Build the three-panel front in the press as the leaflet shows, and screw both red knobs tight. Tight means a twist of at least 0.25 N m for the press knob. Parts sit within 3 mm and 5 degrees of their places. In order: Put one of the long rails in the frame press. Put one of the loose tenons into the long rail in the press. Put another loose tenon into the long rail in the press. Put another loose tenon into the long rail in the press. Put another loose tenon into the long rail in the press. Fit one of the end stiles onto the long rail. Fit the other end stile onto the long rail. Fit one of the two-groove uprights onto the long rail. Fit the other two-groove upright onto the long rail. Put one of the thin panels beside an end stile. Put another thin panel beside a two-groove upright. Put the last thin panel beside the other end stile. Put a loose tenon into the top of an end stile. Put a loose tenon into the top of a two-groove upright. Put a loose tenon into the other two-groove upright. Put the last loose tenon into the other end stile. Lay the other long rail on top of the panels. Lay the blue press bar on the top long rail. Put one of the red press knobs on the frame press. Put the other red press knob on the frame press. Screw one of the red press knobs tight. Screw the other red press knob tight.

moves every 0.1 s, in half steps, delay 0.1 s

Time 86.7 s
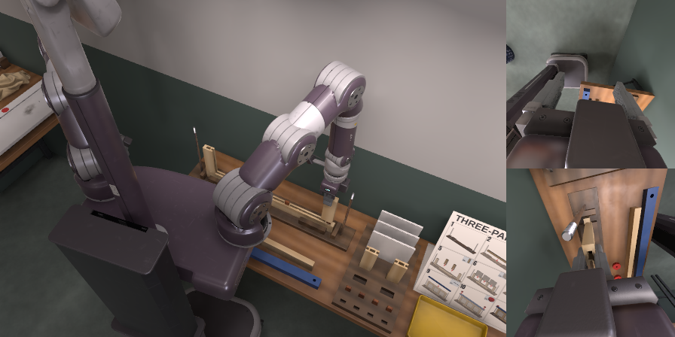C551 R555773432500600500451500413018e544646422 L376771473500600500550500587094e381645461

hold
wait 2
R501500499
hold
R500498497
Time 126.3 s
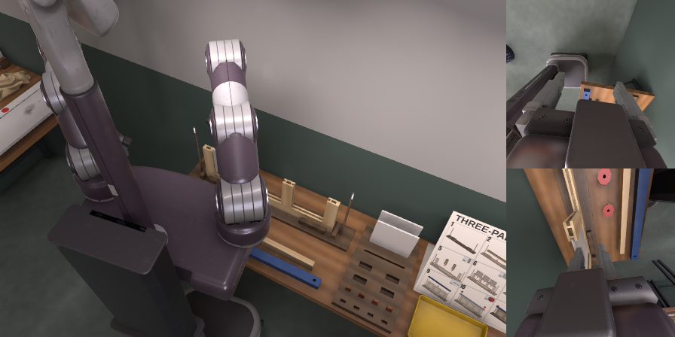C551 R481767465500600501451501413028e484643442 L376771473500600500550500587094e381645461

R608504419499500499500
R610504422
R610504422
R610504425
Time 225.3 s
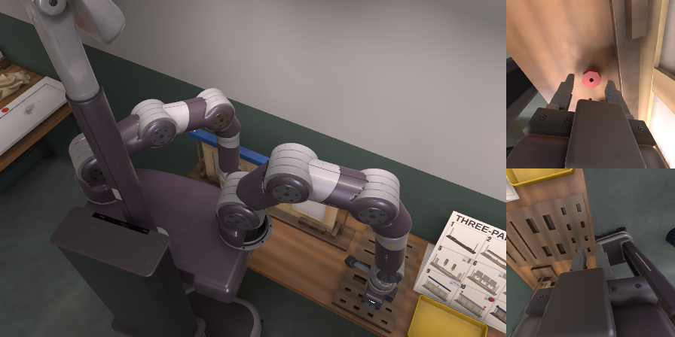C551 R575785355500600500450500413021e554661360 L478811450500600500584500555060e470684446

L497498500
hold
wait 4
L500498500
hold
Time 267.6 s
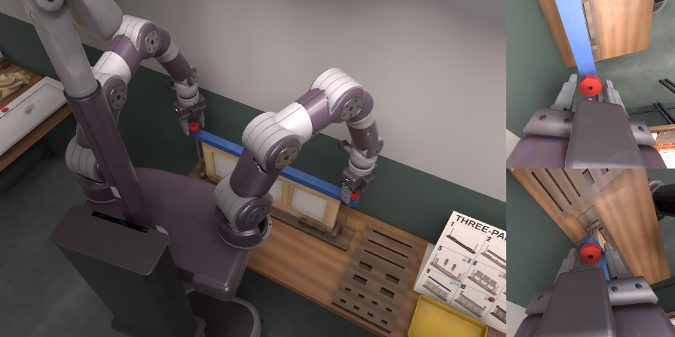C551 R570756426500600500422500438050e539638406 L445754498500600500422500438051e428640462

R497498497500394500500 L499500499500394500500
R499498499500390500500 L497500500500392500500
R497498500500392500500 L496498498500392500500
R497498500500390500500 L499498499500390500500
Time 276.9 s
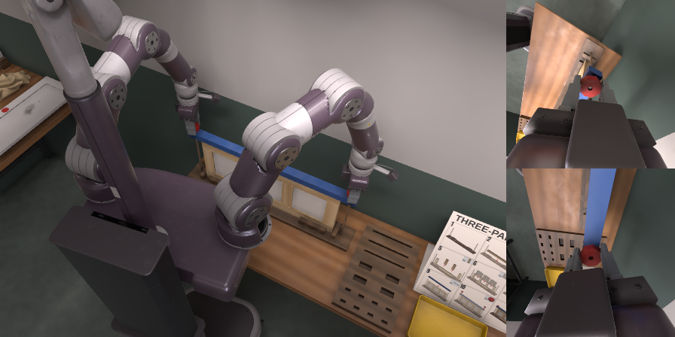C551 R570757425500600500530500595036e539639406 L445755498500600500530500595037e428640462

R499498499501610499500 L499498499500608497500
R499498499501586499500e499500499 L499498499499586499500e501496507
R499498499501562499500 L497498497500562500500
R497498497501548499500 L497498497501548499500
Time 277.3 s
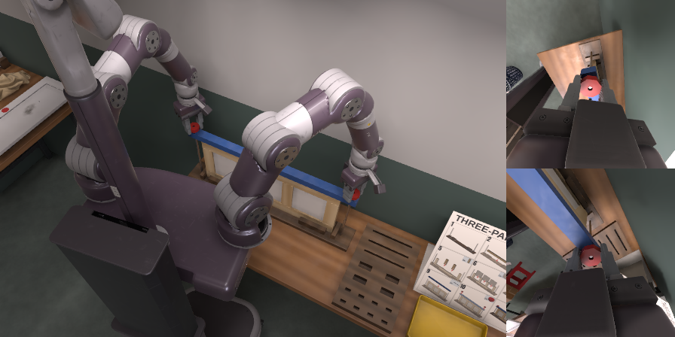C551 R570757425500600500584500554036e539639406 L445755498500600500584500554037e428640462

R497498497501546499500 L497498497501546499500
R497498497500546500500 L497498497499546499500
R497498497500546500500 L497498497499546499500
R497498497500546500500 L497498497500546500500
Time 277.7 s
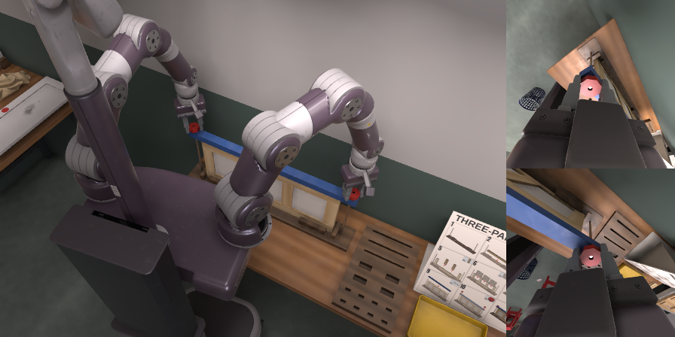C551 R570757426500600500598500522036e539639406 L445755498500600500598500522037e428640462

R497498497500546500500 L497498497501546499500
R496498498500546500500 L497498497501544499500
R496498498501546499500 L497498497499546499500
R496498498501544499500 L497498497499546499500
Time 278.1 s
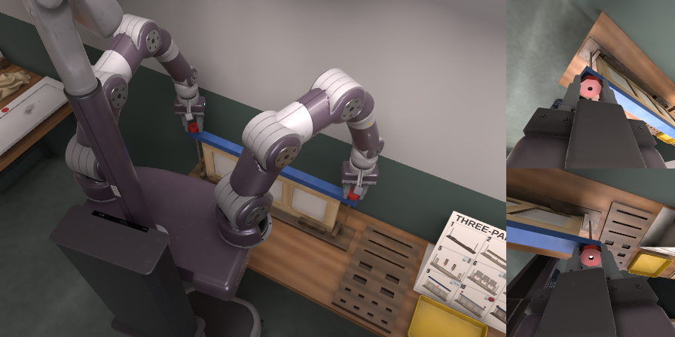C551 R570757426500600500599500488036e539639406 L445755498500600501599500489037e428640462

R495498497500544500500 L497498497499544499500
R495498497500534500500 L497498497499534499500
R495498497500524500500 L497498497499524499500
R495498497500518500500 L497498497499518499500
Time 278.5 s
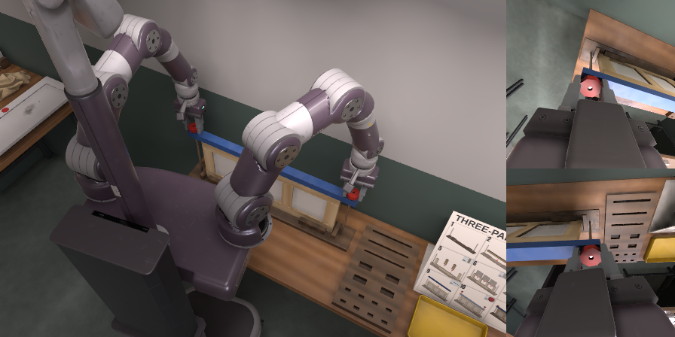C551 R570757426500600500592500462036e539639406 L445755498500600500592500462037e428640462

R495498497500516500500 L496498498499516499500
R495498497500516500500 L496498498499516499500
R495498497500516500500 L496498498499516499500
R496498498500498500500 L496498498500498500500
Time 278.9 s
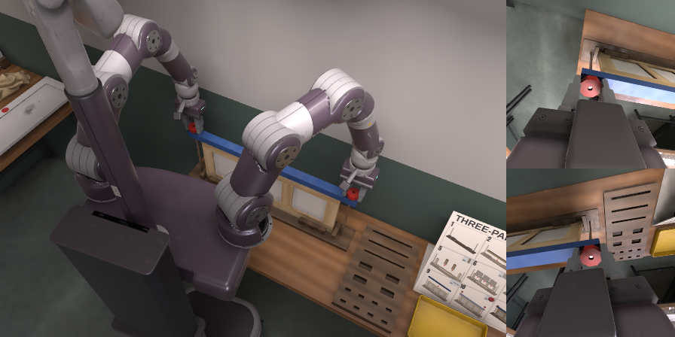C551 R570757426501600500587499451036e539639406 L445755498500600500588500452037e428640462

hold
hold
hold
hold
R496498498500512500500 L497498500500510500500
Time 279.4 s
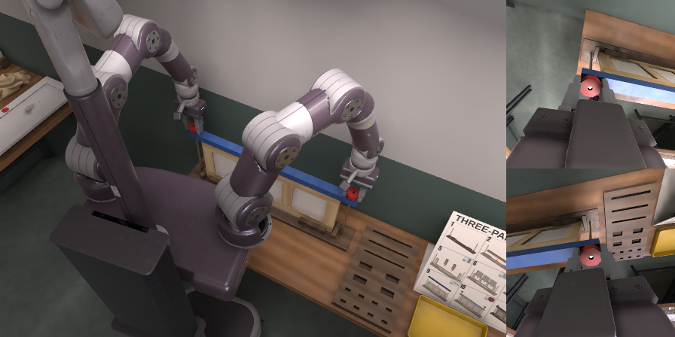C551 R570757425500600500588500453036e539639406 L445755498500600500588500453037e428640462

R496498498500528500500 L497498500500520500500
R496498498500538500500 L496498498500528500500
R496498498500540500500 L496498498500532500500
R496498498500542500500 L496498498500532500500
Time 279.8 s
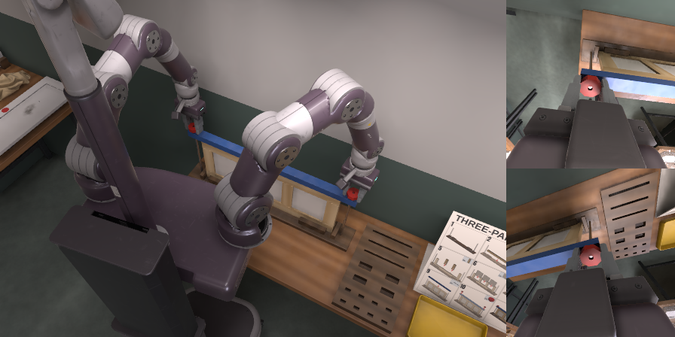C551 R570757425500600500580499440036e539639406 L445755498500600500583500444037e428640462

R496496498500540500500 L496498498500530500500
R496496498501524499500 L497498500500520500500
hold
R496496498500506500500
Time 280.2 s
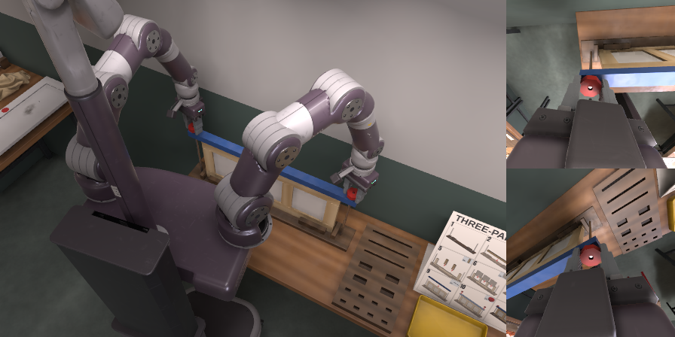C551 R570757425501600500564499423036e539639406 L445755498500600500572500431037e428640462

hold
hold
R494496500500502500500
R496496498500502500514 L497498500501502499514
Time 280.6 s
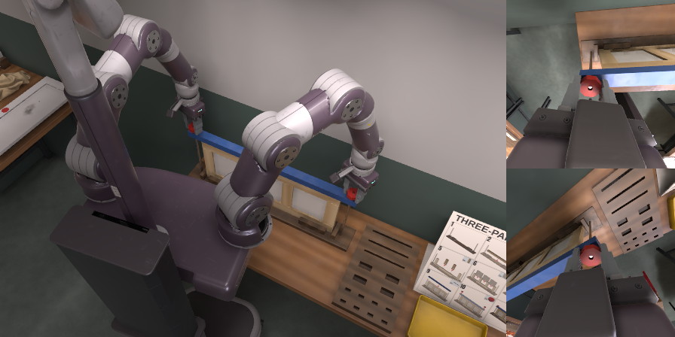C551 R570757425501600500563499422036e539639406 L445755498500600500572500430037e428640462

L497498500501502499513
R497496500
hold
R500496500 L497496497
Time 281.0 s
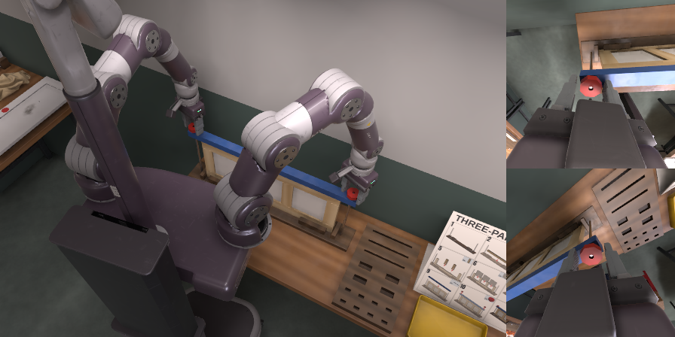C551 R570756425501600500562499422050e539639406 L445755498500600501571501430050e428640462

R499478499 L497478497
R495458494 L495458494
R490448477 L481448482
R483450454 L464450465
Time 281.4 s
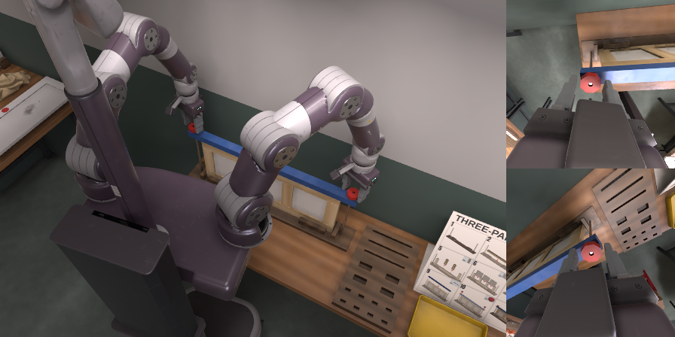C551 R570752425501600500562499422050e537636404 L445750498500600501571501430050e427637460

R476460419 L441462443
R472472394 L420474426
R471486387 L414486422
R473494395 L419494425
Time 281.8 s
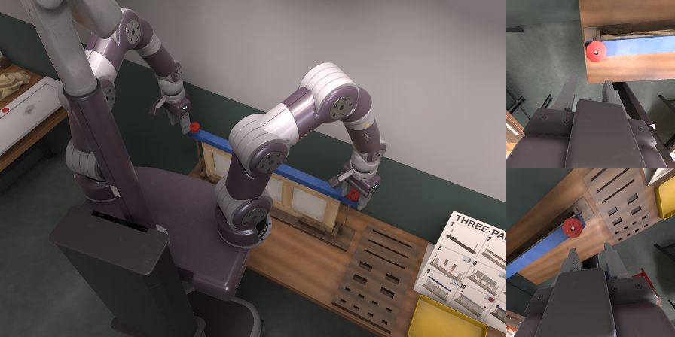C551 R566744410501600501562500422050e532627394 L434742487501600501571501430050e419627451

R480498421 L439500444
R487500447 L461500465
R494500473 L480500483
hold
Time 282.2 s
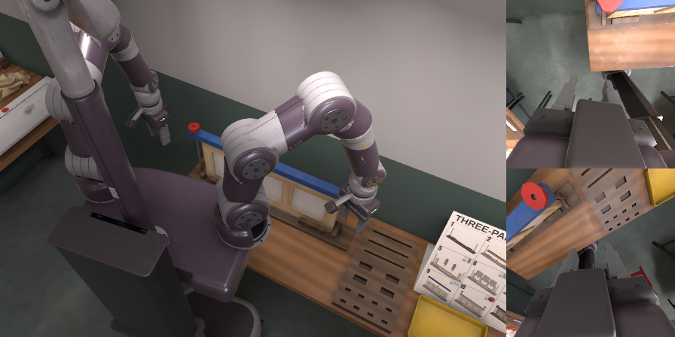C551 R562743393501600501562500422050e529624385 L421742475501600501571501430050e412622445

R499500499 L497500500
hold
hold
hold
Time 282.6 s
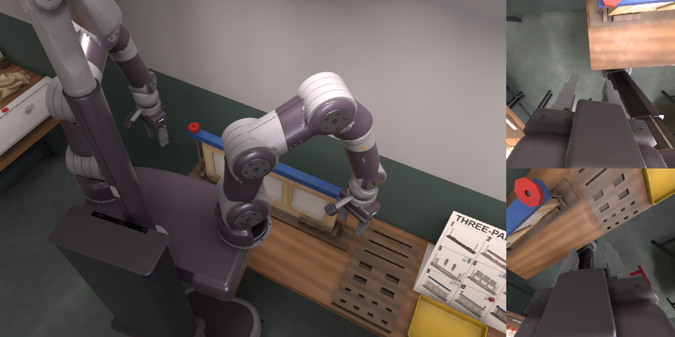C551 R562743392501600500562500422050e529624384 L420742475500600501571501430050e412622445

hold
hold
hold
hold
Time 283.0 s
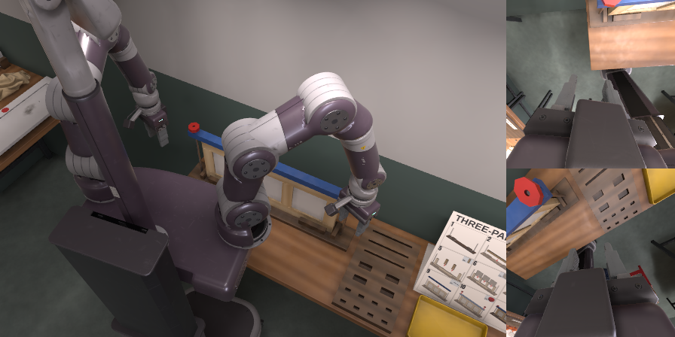C551 R562743392501600500562500422050e529624384 L420742474500600501571501430050e412622445

hold
hold
hold
hold
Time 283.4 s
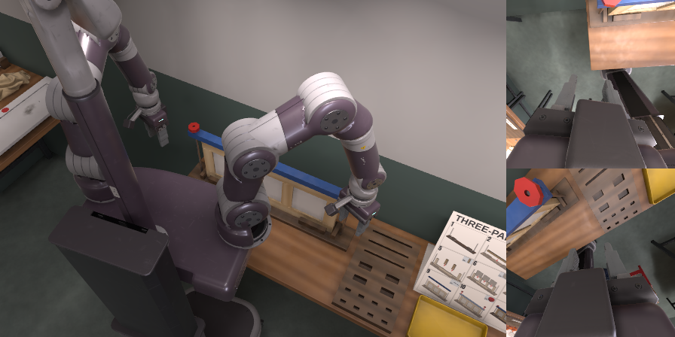C551 R562743392501600500562500422050e529624384 L420742474500600501571501430050e412622445

done
